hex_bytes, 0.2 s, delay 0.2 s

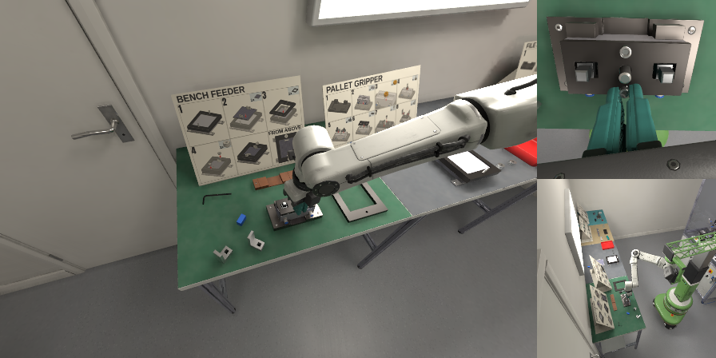R 90 497 303, 0 100 0, 88 0 48, 8. Base. Head -22 50. Camera 569, 0 77 64, 100 0 0

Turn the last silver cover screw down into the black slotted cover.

8057CB8017FE7FBD79FFF800800800800800
